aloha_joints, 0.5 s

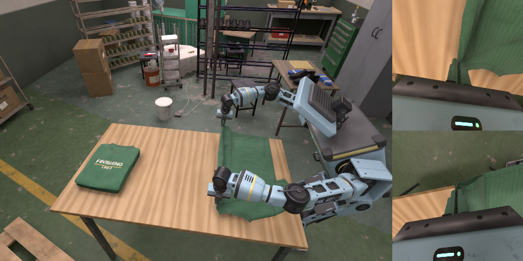R joints -45 148 62 58 110 -77 -68, 670 -326 74, 5 1 -100, -100 3 -5, 4. L joints 123 27 -92 47 -89 89 -72, 688 302 72, 2 0 -100, -100 3 -2, 4. Torso joints 339. Base. Camera 743 888 1045, 8 -76 -65, -99 -11 1
[2.150, 0.473, -1.598, 0.815, -1.549, 1.558, -1.261, 0.03, -0.779, 2.576, 1.087, 1.005, 1.926, -1.343, -1.181, 0.03, 0.339, 0.000, 0.000, 0.000]

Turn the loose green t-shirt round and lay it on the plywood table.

[2.115, 0.389, -1.597, 0.645, -1.574, 1.474, -1.345, 0.02, -0.827, 2.575, 1.102, 0.998, 1.856, -1.196, -1.168, 0.02, 0.339, 0.000, 0.000, 0.000]
